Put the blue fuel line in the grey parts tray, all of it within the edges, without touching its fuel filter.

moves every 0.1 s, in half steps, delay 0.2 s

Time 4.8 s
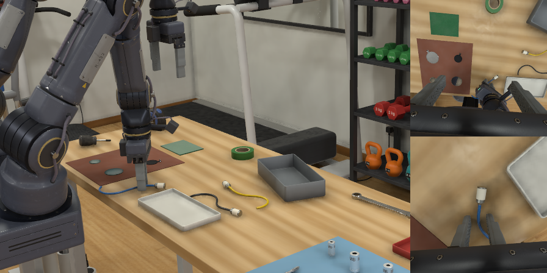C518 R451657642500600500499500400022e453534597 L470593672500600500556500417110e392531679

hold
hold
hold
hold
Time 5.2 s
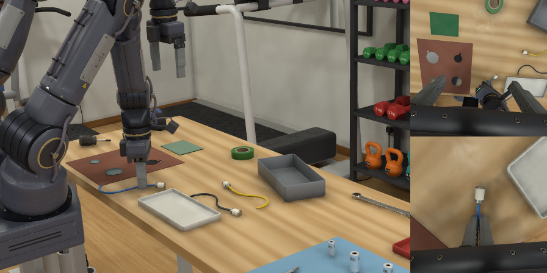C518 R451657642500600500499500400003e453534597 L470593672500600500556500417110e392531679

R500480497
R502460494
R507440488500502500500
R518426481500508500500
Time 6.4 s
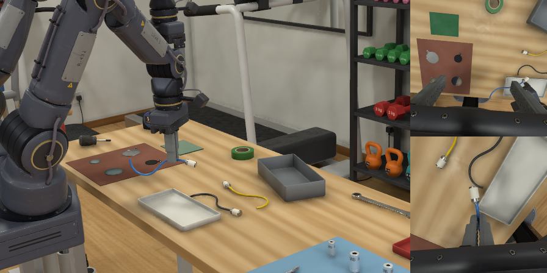C518 R475636628500600501459500409003e446527574 L470593672500600500556500417110e392531679

R603488483500550500500
R605490494498548499500e546528522
R607490507500548497500
R605490513500548497500
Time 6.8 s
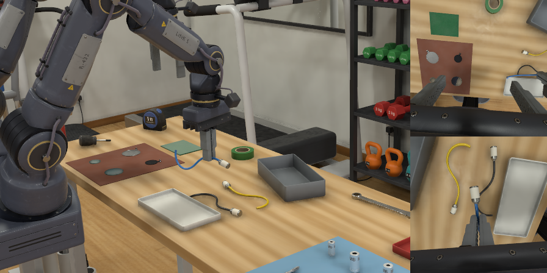C518 R496634622499600500430500429003e451531576 L470593672500600500556500417110e392531679

R604490517500548497500
R602494520501548498500
R592500520501544498500
R574506516498536499500
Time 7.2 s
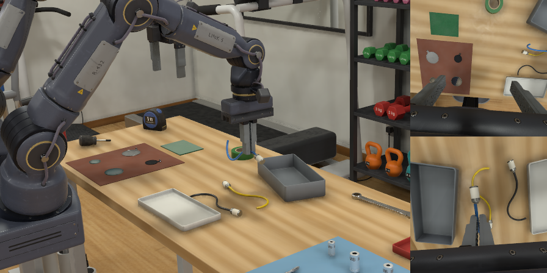C518 R519632624500600500409500458003e462539584 L470593672500600500556500417110e392531679

R557508512498526499500
R541506510501518498500
R520502503501510498500
hold
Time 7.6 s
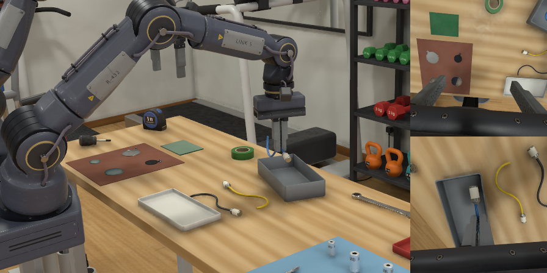C518 R536633628499600499401499484003e471549592 L470593672500600500556500417110e392531679

hold
R497498500
hold
R498510499
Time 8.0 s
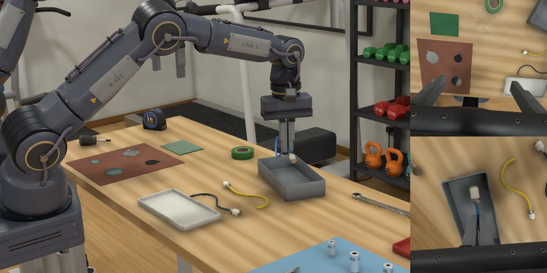C518 R539633629500600500401500488003e473552593 L470593672500600500556500417110e392531679

R497528497
R495546496
R497556497
R500556500
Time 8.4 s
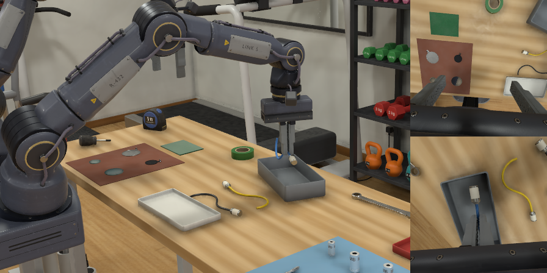C518 R539636628500600500401500488003e473553593 L470593672500600500556500417110e392531679

R504558501
R509552502
R510538503
R509524505
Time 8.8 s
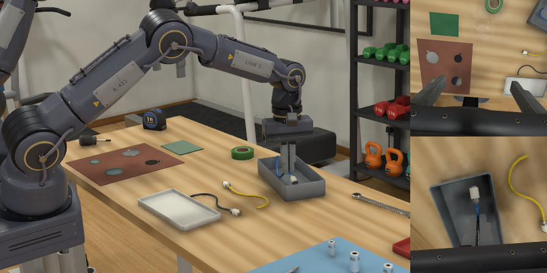C518 R540649628500600500401500488003e476557595 L470593672500600500556500417110e392531679

R505516504
R502508501
hold
R498498499
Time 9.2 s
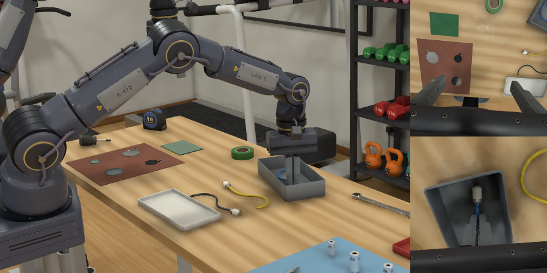C518 R542655629500600500401500488003e479562596 L470593672500600500556500417110e392531679

hold
hold
R497498500500500500517
hold
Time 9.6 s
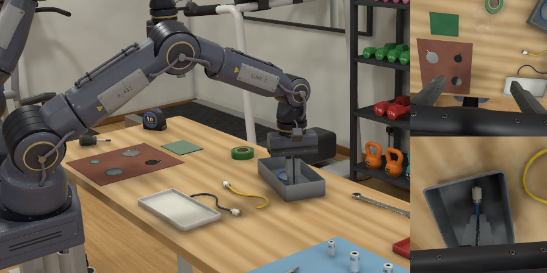C518 R542656629500600500401500488003e479563597 L470593672500600500556500417110e392531679

hold
hold
hold
hold
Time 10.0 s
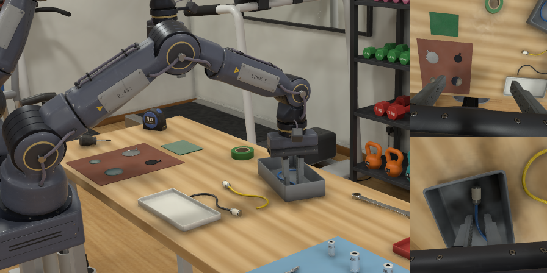C518 R542656629500600500401500488020e479563597 L470593672500600500556500417110e392531679

R497488500e502500494
R497472500
R498448499500502500509
R499428502
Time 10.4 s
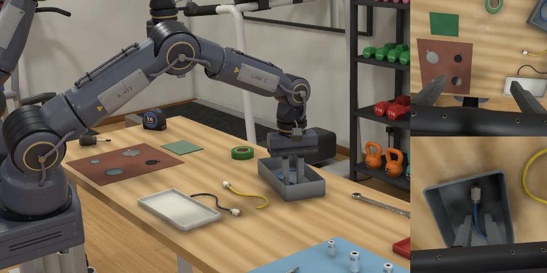C518 R542655629500600500401500488020e479563596 L470593672500600500556500417110e392531679

R493410499498500499540
R485406496500498500540
R479410494500500500540
R473424491500500500540
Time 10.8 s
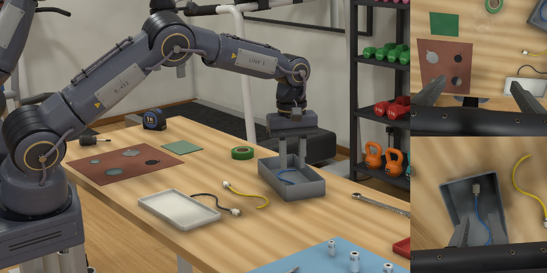C518 R542642629500600500401500489038e476557595 L470593672500600500556500417110e392531679

R471438492500500500540
R475456493500500500529
R481472495
hold
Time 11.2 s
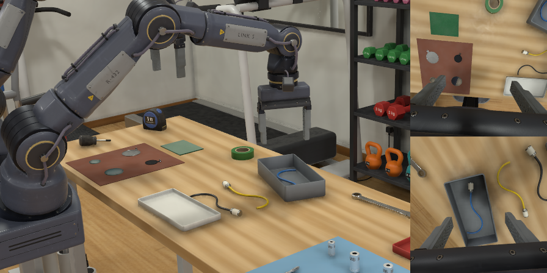C518 R537625627500600500401500488096e470547591 L470593672500600500556500417110e392531679

hold
hold
hold
hold
